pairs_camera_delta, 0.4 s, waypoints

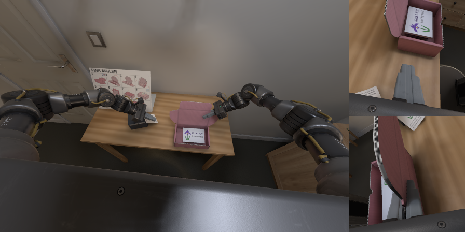R 187 1 751, -80 40 45, 9 -66 75, 2. L -125 19 739, 76 41 50, -9 83 -54, 0. Base. Head 6 57. Camera 1559, 0 -54 -84

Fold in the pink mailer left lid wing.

R: position x=-1 y=+17 z=-15 rotation rx=+14.4 ry=+1.0 rz=-0.4 grip=-2 | L: position x=+49 y=-50 z=+25 rotation rx=-0.1 ry=+3.1 rz=-2.2 | base forward=+0 left=+0 turn_left=+0.0 | head pan=-0.2 tilt=+0.0
